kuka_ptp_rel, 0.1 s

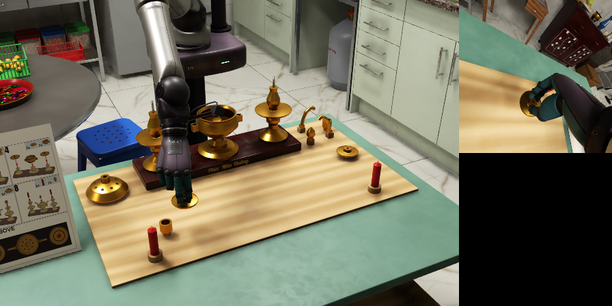R joints 38 58 26 75 124 -18 -142, 688 -237 106, 0 0 -100, 94 -34 0, 12, tips 14 33 124, 25 59 126, 6 61 125, -10 41 58, -22 41 52. Torso joints 728. Base. Camera 1680 -517 809, -80 32 -50, 38 92 -3

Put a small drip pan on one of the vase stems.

PTP_REL {A1 1.31, A2 -3.59, A3 -0.05, A4 3.86, A5 1.51, A6 0.51, A7 -0.63}
GRIP(0.4)
